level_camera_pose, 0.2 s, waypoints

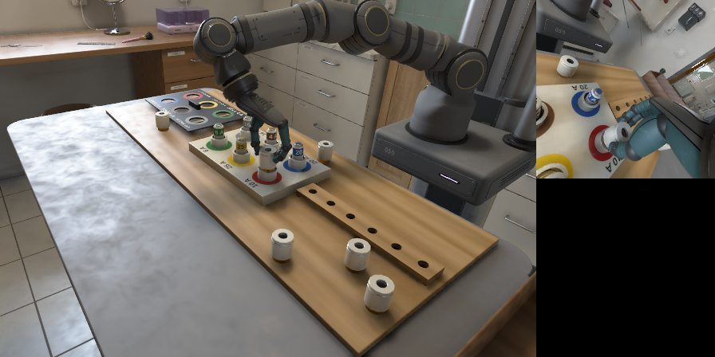R 15 322 626, 0 100 0, 88 0 -48, 28, tips 13 18 104, 20 58 106, 6 59 105. Base. Camera 408, 2 52 86, 100 -4 0
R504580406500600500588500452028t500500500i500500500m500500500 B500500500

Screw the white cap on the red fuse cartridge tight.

R503580407500600500578500437012t501519495i498491497m499491497
